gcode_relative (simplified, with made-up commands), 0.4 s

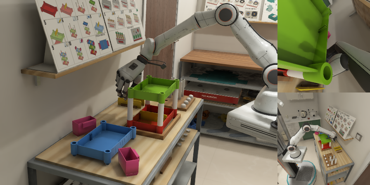R 683 360 114, 31 0 -95, -8 100 -2, 9, tips 22 52 175, 33 82 177, 9 83 177, -14 57 93, -30 55 83. Base. Camera -497 1471 667, 66 -68 -31, -71 -71 3

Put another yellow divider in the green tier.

G91 G1 X27.7 Y-71.1 Z-9.2 A0.3 B-2.0 C13.5 S16.9
M100 (thumb) -1.1 -13.4 4.9
M100 (index) 1.2 7.6 2.9
M100 (middle) 0.0 6.7 3.4
M100 (ring) -0.4 -0.8 3.8
M100 (little) 0.3 -1.0 3.3
